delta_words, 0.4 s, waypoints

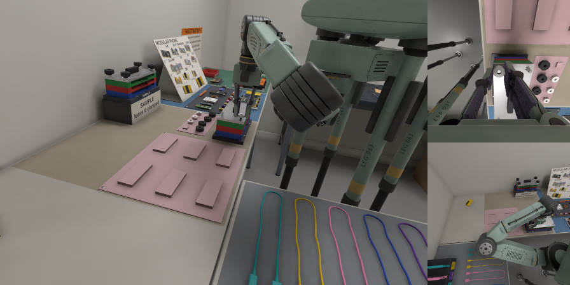R 119 268 758, 0 100 0, -97 0 26, 22. Base. Camera 381, 4 46 89, 100 -9 0

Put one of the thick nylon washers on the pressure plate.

R down 15 tipaway 0 close 4 B500500500
